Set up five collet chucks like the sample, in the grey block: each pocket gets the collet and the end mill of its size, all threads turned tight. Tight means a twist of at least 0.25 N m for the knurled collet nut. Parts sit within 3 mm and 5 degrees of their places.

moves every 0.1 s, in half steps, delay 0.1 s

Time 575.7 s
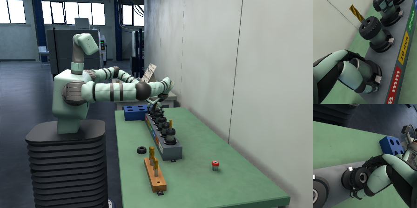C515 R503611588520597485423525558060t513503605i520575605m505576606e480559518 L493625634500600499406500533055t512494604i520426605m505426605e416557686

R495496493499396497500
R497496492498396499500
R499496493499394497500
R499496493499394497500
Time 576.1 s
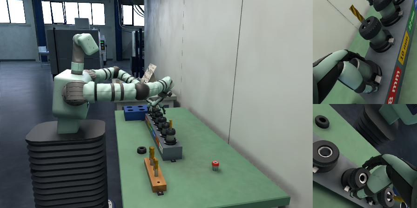C515 R503611587524597505404525484060t513503605i520575605m505576606e477561530 L493625634500600499406500533055t512494604i520427605m505426605e416557686

R499496493497402496500
R498496495497440496500
hold
hold
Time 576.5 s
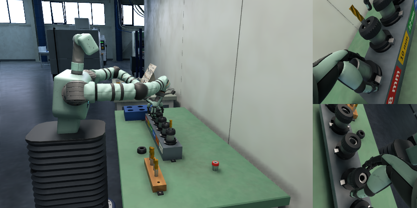C515 R503611587517597519435525429060t513503605i520575605m505576606e475562533 L493625634500600499406500533055t512494604i520426605m505426605e416557686

Rt500502500i500498500m501497500
R498496495500504500500t500508500i500492500m501492500
R498496495500506500500t500504500i500497500m500495500
R497496496501512498500t501511500i499495500m500495499
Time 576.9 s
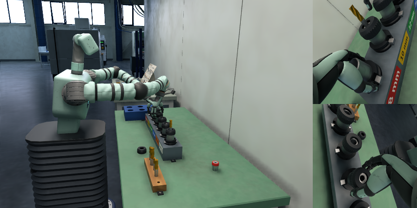C515 R503611587517597519435525429055t513505605i520573606m506573606e475562534 L493625634500600499406500533055t512494604i520426605m505426605e416557686

R496496498501536498500t502525496i499489499m499489497
R496496498500564500500t503539489i498480497m499481495
R496498500500588500500t504539487i498480496m499480494
R496498500503604499500t504541485i498478495m500477493e511494474
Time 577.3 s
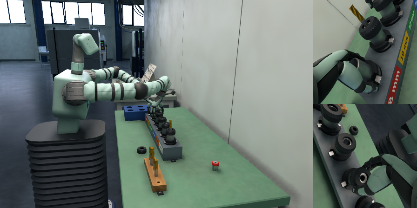C515 R503611587522597513418526450044t513511605i520568605m505569605e475562533 L493625634500600499406500533055t512494604i520426605m505426605e416557686

R496498500503612499500t504539486 Lt505457487
R497498501502614501500t503534489i498481496m500481495
R499498502502614501500t502528493i498485498m499484497
R502498501502612501500t501520496i499489499m499488498e513490446
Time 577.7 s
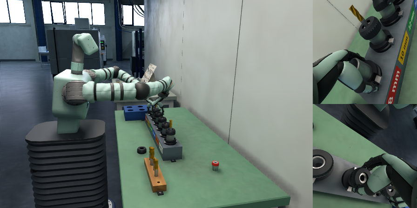C515 R503611588525596492408526528043t513512605i520567605m506568605e478560524 L493625634500600499406500533055t512494604i520426605m505426605e416557686

R503500499502612501500t500514498i499492499m500491499
R503498499502614501500t499510498i499493499m500493499
R504498497503614499500t499509499i499494499
R504498495503614499500t500514498i499492499m499491498e499452470
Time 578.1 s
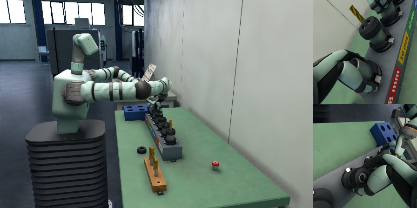C515 R503611588510596476462526589045t513511605i521568605m506569605e481556512 L493625634500600499406500533055t512494604i520426605m505426605e416557686

R504498495501612498500t501523496i498488499m499487497
R505498494501614498500t502534491i498483497m499482495
R504498493503614499500t502536489i498482497m499481495
R503498490500612500500
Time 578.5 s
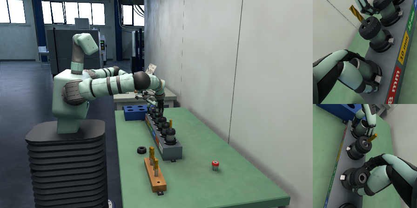C515 R503611588489597477544526586044t513511604i520567605m505568605e480543509 L492625634500600499406500533055t512494604i520426605m505426605e416557686

R503498490500614500500t501533491i498484497m500483496e476438557
R501500489501614498500t501529492i498485497m500484496e472448566
R501498489499614497500t500525494i498488498m500487497
R499498488498614499500t499520497i498490499m500490498
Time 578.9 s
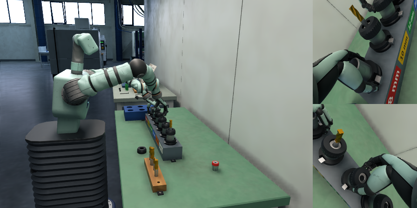C515 R503611588475597495594526522044t514511605i521567605m505568605e474530519 L492625634500600499406500533055t512494604i520426605m505426605e416557686

R496498489498614499500t499517497i499493499m500492498
R496498489498614499500t499514498i499494499
R494498490498612499500m500493499
R493498492499604497500t499520497i499493499m500492498
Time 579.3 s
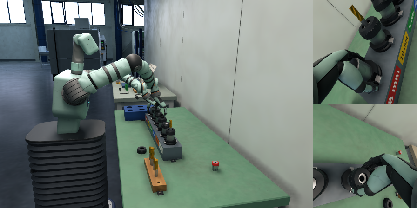C515 R504611587479597516576526441045t513509604i521566605m506567605e468526533 L493625634500600499406500533055t513494604i520427605m505426605e416557686

R494498495499564497500t500528494i498489498m499488497
R495498496500522500500t501532492i498487498m499486496
R497498496t502532492
Rt502530493
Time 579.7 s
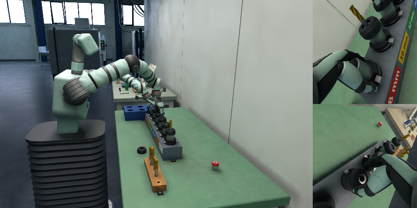C515 R503611587490597524538526411044t512510604i520566605m506567605e465527540 L493625634500600499406500533055t513494604i520427605m505426605e416557686

Rt501523496i499491499m500490498 L497500496t504467493i498516498m500516497
R495496496t500508500i500497500m500496500 Lt501488500i499506500m500506500
Rt500499500i500501500m500501500 L497496496t500501500i500499500m500499500
R497494496t500499500m500501500 L497494496t500501500i500499500m500499500
R497490496500496500500t500499500i500502500m500502500 L497490496t500501500i500498500m500498500
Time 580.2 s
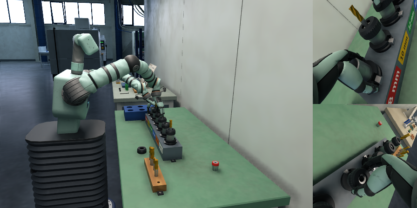C515 R503611587490597523538525411047t513508605i521567605m506568605e465527540 L493625634500600499406500534059t512496604i520425605m505425605e416557686

R496486498500478500500t500499500i500503500m500502500 L497476496t501501500i500498500m500498500
R498480499500456500500t500496500i500506500m500506500 L497460496t501505499i500495500m500495500
R501472498500432500500t500493500i500509500m500508500 L500444491503496499500t500505499i500495500m500495500
R503462499500412500500t500494500e510476452 L503430481502492501500t500502500i500498500m500498500
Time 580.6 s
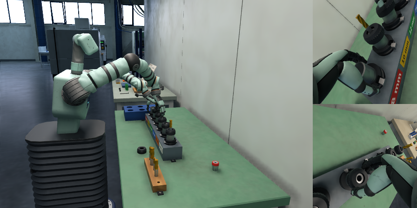C515 R503608587485597520558525423054t513505605i520572605m506572605e465525538 L492619633500600500406500533066t513499604i520421605m505421605e415554686

R501452498500406500500t500497500 L506424465500488500500t500499501i500501500m500501500
R503446490500406500500 L509424449500484500500t500497501i500503500m500503500
R518450451502412496500m499501500 L513432437500478500500i500503500m500504500e546462465
R531458410501424494500 L514442431500476500500
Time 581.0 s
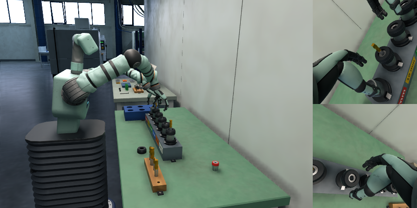C515 R504598585476597505595524480064t513501605i521577605m506577605e468520525 L494603625500600500403500522065t513499605i520422605m505421605e419547683

R537470389501438494500 L514460427500474500500
R538480383502450492500 L513486433500476500500
R533486383502456492500 L508524461500486500500
R526488384502458492500 L501556489
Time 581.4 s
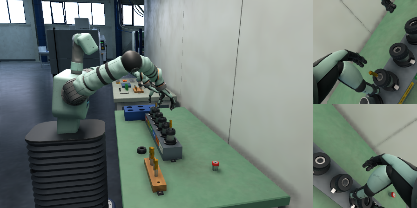C515 R513592560483598496595518524064t513501605i521577605m505577605e471521494 L498598611500600500400500505063t513499605i520423605m505423605e430541674

R513488382502460492500 L497556501
R499486379501460494500 L496542503
R487488378503462495500 L496530500
R475488379504462495500 L496520498
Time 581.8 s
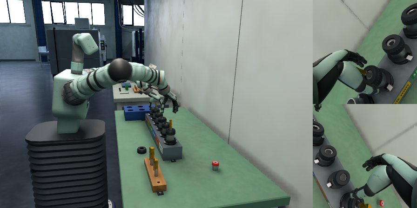C515 R516590534491599494584511553064t513501605i521577605m505577605e463528465 L498609611500600500400500504063t513498605i520423605m505424605e433548672

R462488381504464495500 L498508499
R454490386504466495500
R450494389504466497500
R447502389504466497500
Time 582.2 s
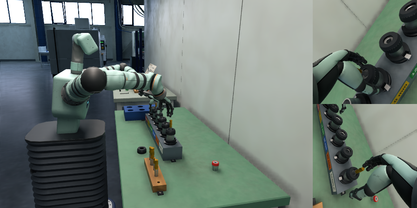C515 R508589507497600496567505574064t513501605i521577605m505577605e443534443 L498611610500600500400500504063t513498605i520423605m505424605e434550672

R448524397505468498500 L497498501
R455550406504472500500
R468576429504478502500
R478592454502484501500
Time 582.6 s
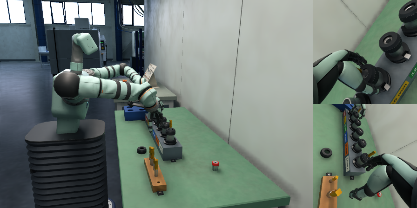C515 R498597485501600499548500588064t513501605i521577605m505577605e424537434 L498611610500600500400500504063t513498605i520423605m505424605e434550672

R487582476
R493558492500498500500
R496530500
hold
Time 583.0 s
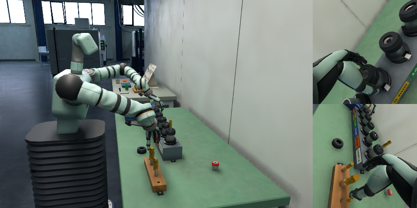C515 R496613480500600501544499590064t513501605i521577605m505577605e425538434 L498612610500600500400500504063t513498605i520423605m505424605e434550672

hold
hold
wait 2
R498496504 L498498504
R499496506 L497498505
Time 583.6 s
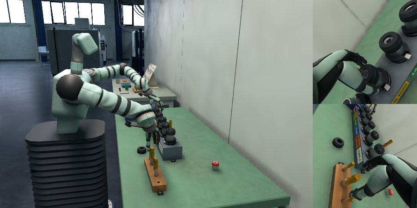C515 R496614480500600500544500590064t513501605i521577605m505577605e426539434 L498612610500600500400500504063t513498605i520423605m505424605e434550672

R499496506 L497498505
hold
hold
hold
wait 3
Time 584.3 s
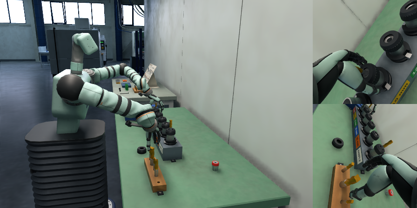C515 R496614481501600500544500590064t513501605i521577605m505577605e426539434 L498612611500600500400500504063t513498605i520423605m505424605e434550673

R496510503t500504500i499495500m500495500 L497498501501502498500t500496500i500506500m500505500
R496524503 L497496501501504498500t500490500i500511500m500511500
R497528501t500504500i500495500m500495500 L497496501500506500500t500489500i500511500m500511500
R497528501t500504500i500495500m500495500 L499496502500506500500t500491500i500505500m500505500
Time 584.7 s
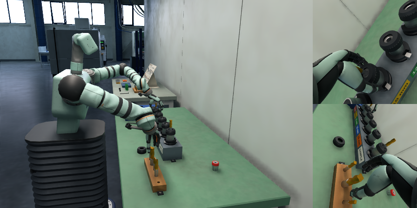C515 R496618481500600500544499590057t513504605i520573605m505573605e428539434 L498612611501600500400501506049t513493605i520431605m505431606e433550673

R497526501t500504500i500495500m500495500 L496498503500504500500t500502500i501500500m500501500
R495524502t500504500i500495500m500495500 L496498503500504500500t500496500i500502500m500503499
R496520503t500504500i500495500m500495500 L497498501500506500500t500491499i500505499m500506498
R497518501t500504500i500495500m500495500 L497496501500510500500t500487498i499507499m500507498
